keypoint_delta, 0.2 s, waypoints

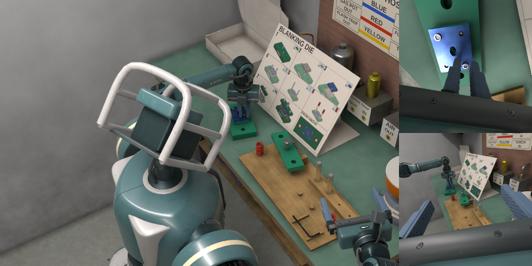R 267 940 764, -8 7 99, 99 -11 8, 110. L 56 1209 1413, 0 100 1, 98 0 -19, 16. Base. Camera 1275, -6 67 74, 100 9 0

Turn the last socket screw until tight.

L500500500486500508515500492
